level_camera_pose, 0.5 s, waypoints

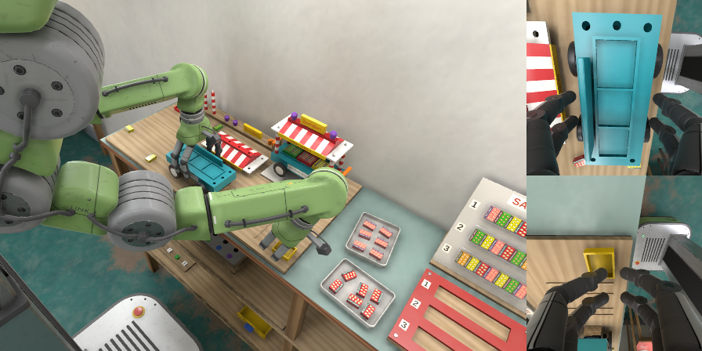R 57 677 480, -28 94 22, -62 0 -79, 15, tips 18 -16 147, 18 15 147, -18 16 147, -18 -15 146. L -159 657 741, 0 100 0, -65 0 -76, 98, tips 18 57 146, 18 -57 147, -18 -57 147, -18 57 147. Base. Camera 732, 3 69 72, 100 -4 0
R514669370472594522438500421015t500500500i500500500m500500500r500500500 L460664435500600500435500424098t500500500i500500500m500500500r500500500 B500500500

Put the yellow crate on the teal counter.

R514674370473594521438500421004t500506500i500494500m500494500r500504500 L458657439500600501435501424075t500488500i500512500m500512500r500487500 B500501500
